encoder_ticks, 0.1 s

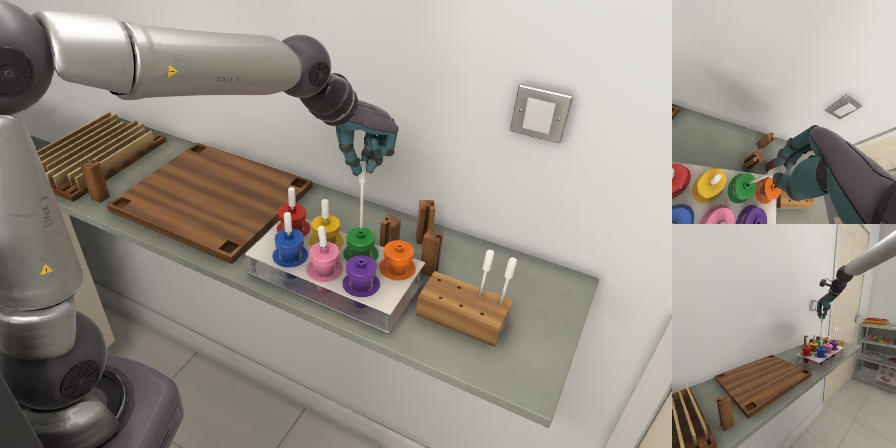R joints 24 10 -12 99 -1 33 4, 486 -282 244, 2 -2 -100, 79 -62 3, 5, tips 15 37 125, 24 58 126, 6 56 126, -10 40 63, -21 39 57. Torso joints 696. Base. Camera -289 -422 762, 76 18 -63, 23 -97 -1
2321,2157,1917,3170,2035,2429,2096,5,15,37,125,24,58,126,6,56,126,-10,40,63,-21,39,57,696,0,0,2048

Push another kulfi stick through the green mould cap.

2322,2160,1917,3179,2037,2417,2093,0,15,41,123,23,56,125,6,54,125,-10,40,62,-21,39,58,696,0,0,2048
